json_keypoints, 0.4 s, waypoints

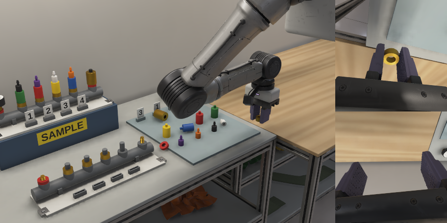R 380 -203 1057, 0 0 -100, 0 100 0, 94. L 174 67 818, 0 0 -100, 100 -8 0, 24. Base. Camera -408 1152 1428, 60 -67 -44, -75 -66 -1
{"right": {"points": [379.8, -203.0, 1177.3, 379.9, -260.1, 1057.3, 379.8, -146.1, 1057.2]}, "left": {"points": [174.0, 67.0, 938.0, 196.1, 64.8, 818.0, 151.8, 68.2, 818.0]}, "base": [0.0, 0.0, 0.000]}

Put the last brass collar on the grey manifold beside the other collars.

{"right": {"points": [379.9, -202.2, 1177.3, 380.0, -259.3, 1057.4, 379.9, -145.3, 1057.3]}, "left": {"points": [229.8, 194.6, 992.4, 240.1, 198.3, 872.5, 221.2, 190.9, 872.3]}, "base": [0.0, -0.1, 0.000]}
